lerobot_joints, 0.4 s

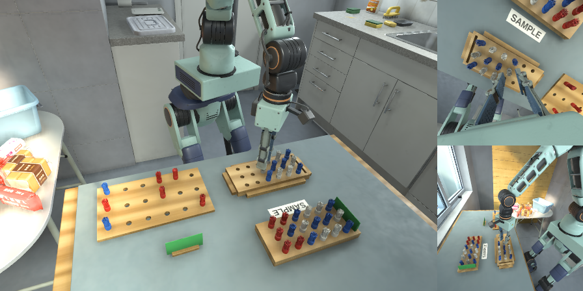R joints 33 28 21 113 -15 42 -34, 460 -128 89, 1 -1 -100, 50 -87 1, 30. Torso joints 349. Base. Camera 828 -549 563, -63 46 -63, 56 83 4
{"j1.pos": 33.4, "j2.pos": 27.9, "j3.pos": 20.6, "j4.pos": 112.6, "j5.pos": -14.7, "j6.pos": 41.6, "j7.pos": -33.9, "grip.pos": 22, "t1.pos": 349.2, "forward.pos": 0.0, "left.pos": 0.0, "turn_left.pos": 0.0}

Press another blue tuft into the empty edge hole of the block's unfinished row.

{"j1.pos": 42.7, "j2.pos": 25.9, "j3.pos": 20.3, "j4.pos": 112.4, "j5.pos": -12.8, "j6.pos": 43.6, "j7.pos": -44.9, "grip.pos": 22, "t1.pos": 349.1, "forward.pos": 0.0, "left.pos": 0.1, "turn_left.pos": 0.0}
